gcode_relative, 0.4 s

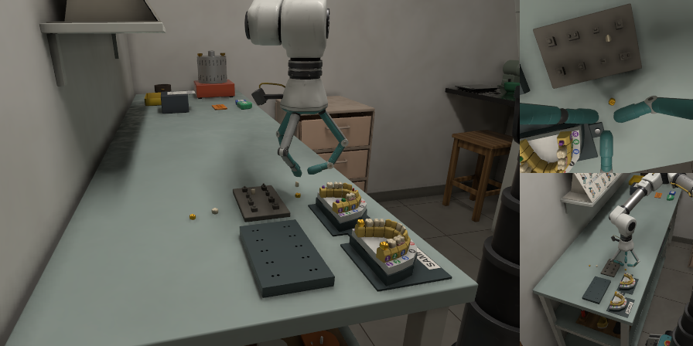R 421 -128 33, 0 0 -100, -64 -77 0, 20, tips 0 -17 168, 14 8 168, -14 8 168. Base. Camera 606 518 311, -15 -92 -36, -99 16 -1

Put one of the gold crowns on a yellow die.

G91 G1 X1.1 Y-2.7 Z-14.4 A-0.4 B0.1 C2.9 S20.4
